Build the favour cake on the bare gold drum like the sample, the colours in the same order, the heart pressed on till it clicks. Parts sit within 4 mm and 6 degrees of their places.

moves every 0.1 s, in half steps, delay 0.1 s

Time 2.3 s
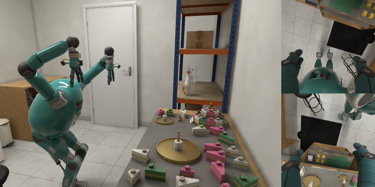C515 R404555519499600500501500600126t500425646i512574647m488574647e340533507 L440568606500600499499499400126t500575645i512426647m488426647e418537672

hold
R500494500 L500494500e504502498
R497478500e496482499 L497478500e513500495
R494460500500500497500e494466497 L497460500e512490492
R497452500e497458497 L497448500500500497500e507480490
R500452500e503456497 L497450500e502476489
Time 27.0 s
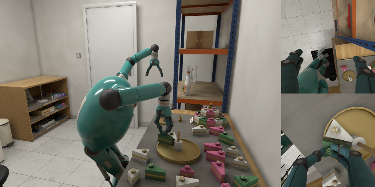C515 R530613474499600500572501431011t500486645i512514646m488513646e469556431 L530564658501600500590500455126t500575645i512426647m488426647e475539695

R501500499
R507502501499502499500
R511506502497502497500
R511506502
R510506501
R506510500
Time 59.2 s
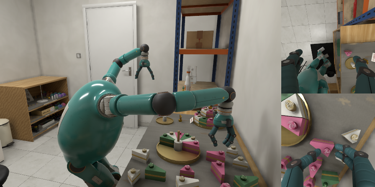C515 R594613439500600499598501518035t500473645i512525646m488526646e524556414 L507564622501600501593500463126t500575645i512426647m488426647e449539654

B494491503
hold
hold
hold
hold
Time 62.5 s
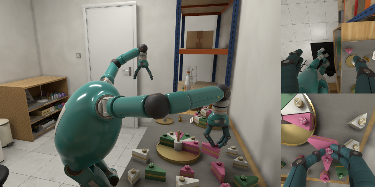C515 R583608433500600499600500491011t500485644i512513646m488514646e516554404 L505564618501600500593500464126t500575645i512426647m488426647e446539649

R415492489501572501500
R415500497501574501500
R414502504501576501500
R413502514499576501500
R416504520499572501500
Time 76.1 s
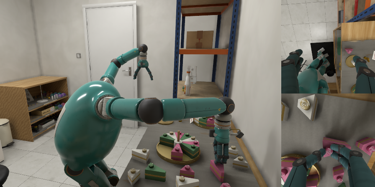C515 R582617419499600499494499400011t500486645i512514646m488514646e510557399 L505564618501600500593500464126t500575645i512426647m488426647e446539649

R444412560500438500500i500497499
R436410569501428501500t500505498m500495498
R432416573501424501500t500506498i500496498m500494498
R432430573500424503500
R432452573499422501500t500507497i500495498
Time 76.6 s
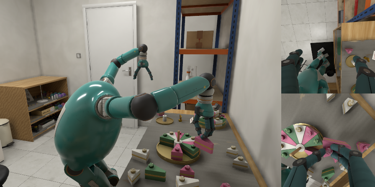C515 R567595435500600500550500413011t500485645i512514646m488514646e504552397 L505564618501600500593500464126t500575645i512426647m488426647e446539649

R433474575501422501500
R433490575501424501500
R433498575500424503500m500494498
R432500576500422503500
R435502573501424501500e519490515
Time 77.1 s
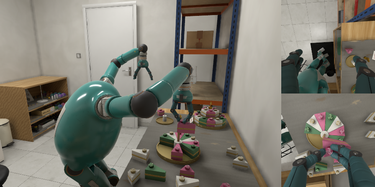C515 R548588454500600499595500469011t500486645i512514646m488514646e505551398 L505564618501600500593500464126t500575645i512426647m488426647e446539649

R441510566501434501500e519490515
R452522551501446501500
R467536535501462501500t500505498i500496499
R481544523501478501500t500504498i500497499m500495498
R492540512501490501500t500504499
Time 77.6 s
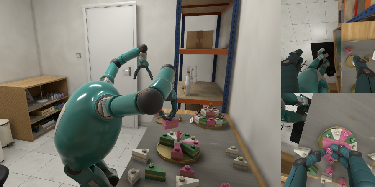C515 R534592470500600499597500524011t500486645i512514646m488514646e510549401 L505564618501600500593500464126t500575645i512426647m488426647e446539649

R499530501
R500516500500500500500m500496499
R500504500
hold
hold
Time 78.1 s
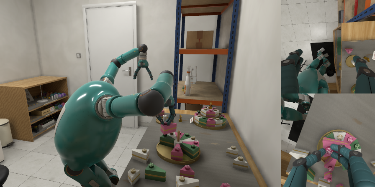C515 R532599471500600499596501529011t500485645i512514646m488514647e510551401 L505564618501600500593500464126t500575645i512426647m488426647e446539649

B501502497
B502506489
B504513478
B507519466
B509525456
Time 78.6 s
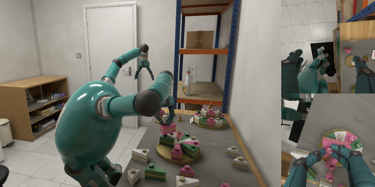C515 R531599470500600500597500526011t500485645i512514646m488514647e507550401 L508564618501600501592500461126t500575645i512426647m488426647e450539651

B511529448
B512532443
B513533440
B513533441
B513532443
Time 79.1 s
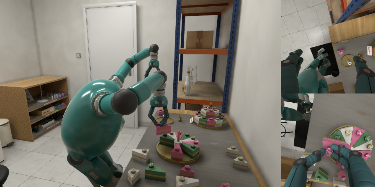C515 R522599469500600500600500506011t500485645i512514646m488514647e485550405 L529564618501600500583500444126t500575645i512426647m488426647e479539662

B511529448
B509525455
B508520463
B506514473
B503508486
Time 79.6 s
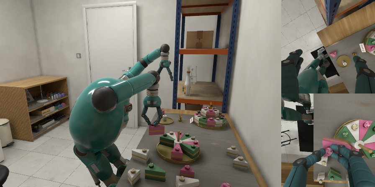C515 R515599469500600499599500488011t500485645i512514646m488514647e466550413 L549564614501600500571500429126t500575645i512426647m488426647e508539666

hold
hold
hold
hold
hold
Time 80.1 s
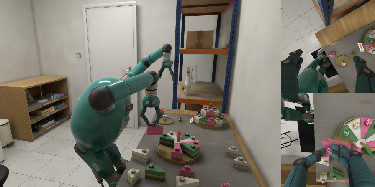C515 R514599468500600500599500485011t500485645i512514646m488514647e464550414 L551564613501600500569500428126t500575645i512426647m488426647e511539666

hold
hold
R521510489500504500500
R543522480500510500500
R554542477500512500500
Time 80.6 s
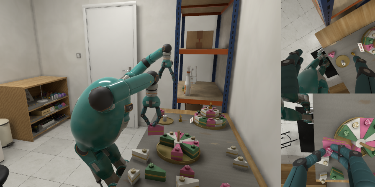C515 R515599468500600499599500484011t500485645i512514646m488514647e464551414 L551564613501600500569500428126t500575645i512426647m488426647e511539666

R549556480500510500500
R529554486500506500500
R510540495t500506498m500494498
R500522500499500499500t500505498i500498499m500495498
hold
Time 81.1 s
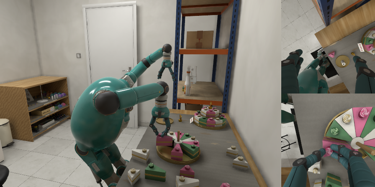C515 R525612464499600500597501477011t500485645i512514646m488514647e470555414 L551564613501600500569500428126t500575645i512426647m488426647e511539666

hold
hold
R507504501
R513508504500498497500
R512508505
R506508503
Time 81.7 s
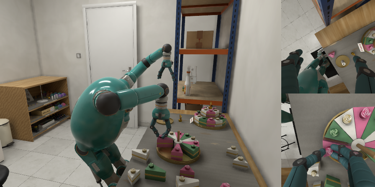C515 R526614464500600499597500478011t500486645i512514646m488514647e471555414 L551564613501600500569500428126t500575645i512426647m488426647e511539666

R503510503
R501512501
R500510500
R500508500
hold
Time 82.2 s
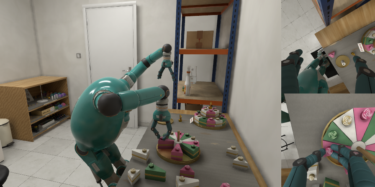C515 R527616465500600499598500478011t500486645i512514646m488514647e472556414 L551564613501600500569500428126t500575645i512426647m488426647e511539666

R500502500
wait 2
R500500500t500503499i500498500m500497499
R500498500t500501500i500499500m500499500
Rt500499500i500501500m500501500
Rt500498500i500502500m500502500
R500498500t500497500i500504500m500503500
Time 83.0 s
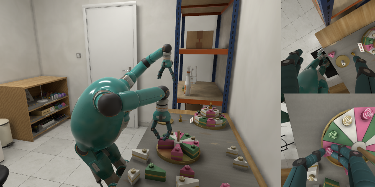C515 R527617465500600499598499478013t500484645i512515646m488515647e472556414 L551564613501600500569500428126t500575645i512426647m488426647e511539666

R500496500t500496500i500505500m500504500
R500490500t500490500i500509500m500510500
R499484499
R495480487500504500500
R492480473500510500500
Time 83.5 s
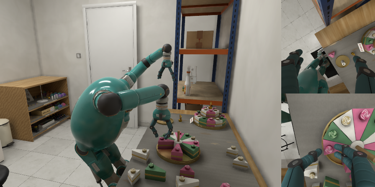C515 R527614464500600499597499478032t500475645i512524646m488524647e471556414 L551564613501600500569500428126t500575645i512426647m488426647e511539666

R483488448500518500500
R476496423499526501500i500501500
R468500399499534501500
R463500384500540500500
R462500377500542500500
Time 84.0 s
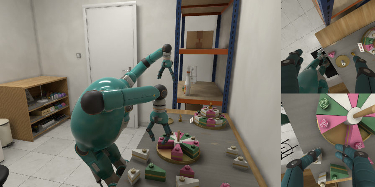C515 R521612445500600499589500455035t500473645i512526646m488526647e456554413 L551564613501600500569500428126t500575645i512426647m488426647e511539666

R462502380500542500500
R467508395500536500500e446496508
R473514412499530501500
R482516440499522501500
R487516464497514500500
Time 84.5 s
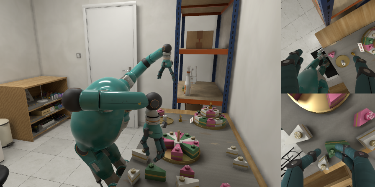C515 R512614416499600500569501428035t500473645i512526646m488526647e439551414 L551564613501600500569500428126t500575645i512426647m488426647e511539666

R494510483499506499500
hold
hold
hold
R501510501t500508500i500492500m500491500
R500520500t500511500i500488500m500488500
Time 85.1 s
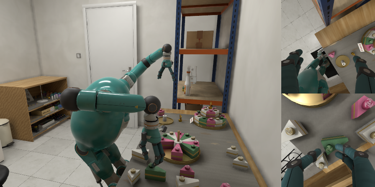C515 R511616413499600499566500425035t500474645i512526646m488526647e437551415 L551564613501600500569500428126t500575645i512426647m488426647e511539666

R500522500t500512500i500488500m500487500
R501516499t500501500i500499500m500498500
R503510500t500505499i500496499m500495499
R501506501t500508497i500494498m500494497
R499504501t500509497i500493498m500493498
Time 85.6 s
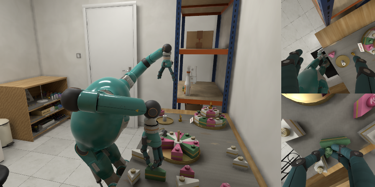C515 R511620413499600499566500425013t500484645i512515646m488514647e438551415 L551564613501600500569500428126t500575645i512426647m488426647e511539666

Rt500508497m500493498
hold
hold
R500502500
R501496501500498500500
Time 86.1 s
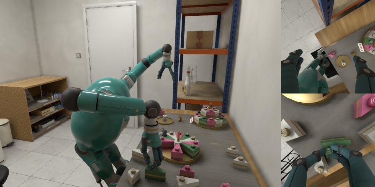C515 R511620413499600499566500425011t500485645i512514646m488513646e437551415 L551564613501600500569500428126t500575645i512426647m488426647e511539666

R500480508500492500500
R499462521500480500500
R502442542500462500500
R508430559500446500500
R518440572501430501500
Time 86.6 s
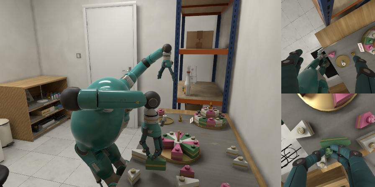C515 R512610420500600499581500441011t500485645i512514646m488513646e437551415 L551564613501600500569500428126t500575645i512426647m488426647e511539666

R530462577501416501500
R544484573501412501500
R555500567500412500500
R559522555500424500500
R555540540500436500500
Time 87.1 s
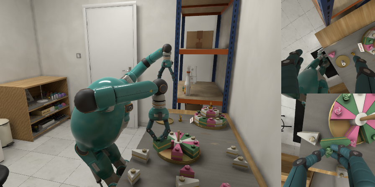C515 R522604439500600499599500515011t500485645i512514646m488513646e451552413 L551564613501600500569500428126t500575645i512426647m488426647e511539666

R542546525500456500500
R526538513500474500500
R512520505500488500500
hold
R501500499
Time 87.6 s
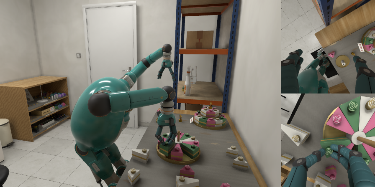C515 R530613444499600499590501544011t500485645i512514646m488513646e463556413 L551564613501600500569500427126t500575645i512426647m488426647e511539666

R501500499501500499500
R500500500
hold
R500500500
R508504500500496500500e510494504
R516508501501492501500
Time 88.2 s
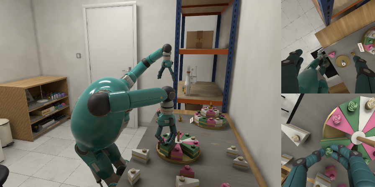C515 R530613444500600500590500544011t500485645i512514646m488513646e462556413 L551564613501600500569500428126t500575645i512426647m488426647e511539666

R514508499
R508510500
R504510498
R501512499
R500510500
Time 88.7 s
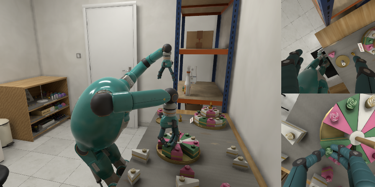C515 R533615444499600501588500547011t500485645i512514646m488513646e465556413 L551564613501600500569500428126t500575645i512426647m488426647e511539666

R500508500
hold
R500502500
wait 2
R500500500t500504499i500497499m500497499
R500498500t500501500i500500501m500499500
Rt500498500i500502500m500502500
Rt500497500i500503500m500503500
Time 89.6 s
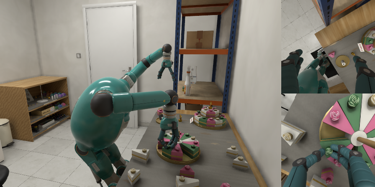C515 R533617444499600501588500547012t500485645i512514646m488513647e465556413 L551564613501600500569500428126t500575645i512426647m488426647e511539666

R500498500t500496500i500504500m500504500
R500496500t500492500i500508500m500509500
R500488500t500492500i500509500m500510500
R497482500t500493500
R494478500
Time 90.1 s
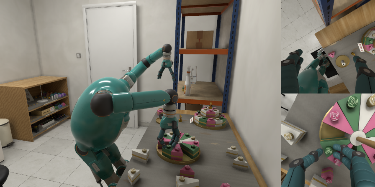C515 R533616444499600501588500547028t500477645i512522646m488522647e465556413 L551564613501600500569500428126t500575645i512426647m488426647e511539666

R487476499500504500500
R457482496500512500500
R425494493500520500500
R398506490499526499500
R388516488499528501500
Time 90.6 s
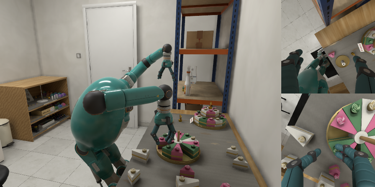C515 R524611443500600500592500539036t500473645i512526646m488526647e456553413 L552564613501600500569500428126t500575645i512426647m488426647e511539666

R411522490500524500500
R445522495500516500500
R474514498
hold
hold
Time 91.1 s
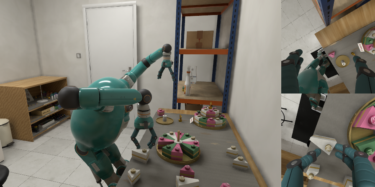C515 R504615441500600499598500522036t500473645i512526646m488526647e434550416 L551564613501600500569500428126t500575645i512426647m488426647e511539666

hold
R500512500t500508500i500492500m500491500
R500522497t500512500i500488500m500488500
R499522499t500512500i500488500m500488500
R500514500t500502499i500499499m500498499
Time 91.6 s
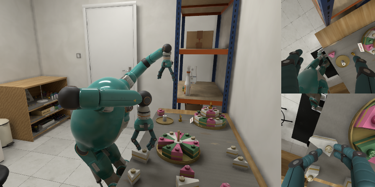C515 R504618441500600500597500522023t500479646i512520647m488520647e435550416 L551564613501600500569500428126t500575645i512426647m488426647e511539666

R500510500t500505498i500496498m500495498
Rt500508497i500495498m500494498
R500504500t500505499i500496500m500496499
Rt500504499i500497500m500495499
Rt500505499
Rt500506498i500496499m500494498
R500500500t500507498i500495499
R501496499501502501500i500495498m500493498
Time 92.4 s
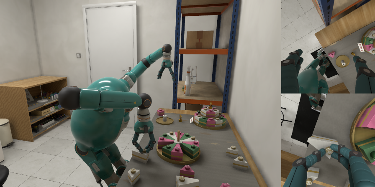C515 R504620441500600499597500522011t500485645i512514646m488514646e435550416 L551564613501600500569500428126t500575645i512426647m488426647e511539666

R511480494501506501500
R522458488500514500500
R543436480499526499500
R564424472500538500500
R584428472500548500500
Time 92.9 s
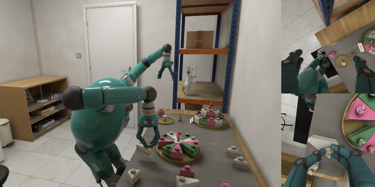C515 R511609437500600500600500508011t500485645i512513646m488514646e439550415 L551564613501600500569500428126t500575645i512426647m488426647e511539666

R597444475500556500500
R603470486500560500500
R607490496499560499500e608512507
R602500508497558500500e602506516
R594502516499554499500
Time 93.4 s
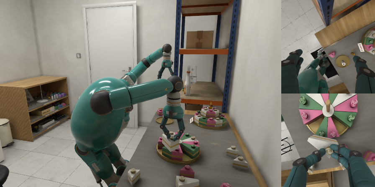C515 R538600433499600500590501456011t500485645i512513646m488514646e465554414 L551564613501600500569500428126t500575645i512426647m488426647e512539666

R577508520499544499500
R556516516499532499500
R531520510499518499500
R514522505499508499500
R504514501
